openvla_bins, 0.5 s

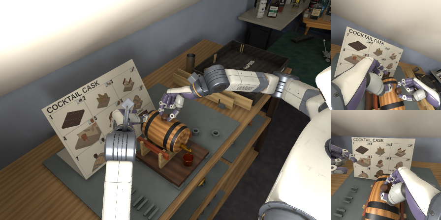R 2 20 922, -43 88 21, -69 -47 55, 11, tips 14 29 124, 15 66 125, 7 45 63, -10 43 56, -22 42 51. L -82 13 819, 54 -16 82, 82 30 -48, 19, tips 15 -24 125, 15 -71 125, 6 -44 74, -10 -41 66, -21 -39 60. Camera 1653, 0 -75 -66

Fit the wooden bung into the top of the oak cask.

128 131 130 128 128 128 0 128 128 128 128 128 128 128 128 128 128 128 128 128 128 128 128 128 128 128 128 128 50 128 128 128 128 128 128 128 128 128 128 128 128 128 128 128
